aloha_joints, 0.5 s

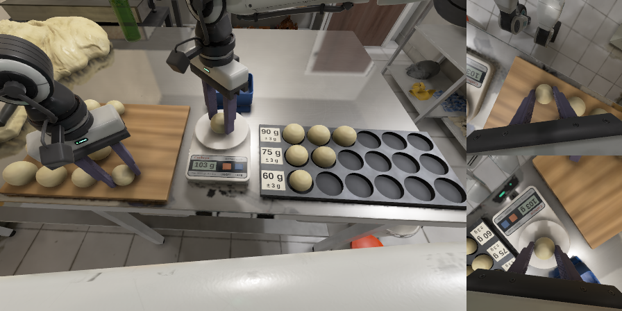R joints 110 6 -112 77 -65 76 -64, 488 2 64, 0 0 -100, 79 61 0, 54. L joints 118 56 -121 126 -82 75 -85, 365 234 32, 0 0 -100, -50 86 0, 46. Torso joints 282. Base. Head -4 56. Camera 141 -5 419, 56 -4 -83, -7 -100 0
[2.058, 0.971, -2.119, 2.193, -1.432, 1.307, -1.484, 0.36, 1.922, 0.101, -1.959, 1.343, -1.137, 1.330, -1.109, 0.42, 0.282, 0.000, 0.000, 0.000, -0.069, 0.977]

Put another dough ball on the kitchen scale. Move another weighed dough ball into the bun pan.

[2.118, 0.880, -2.076, 2.135, -1.319, 1.338, -1.476, 0.33, 1.970, 0.224, -1.963, 1.456, -1.136, 1.342, -1.111, 0.40, 0.282, 0.000, 0.000, 0.000, -0.069, 0.976]
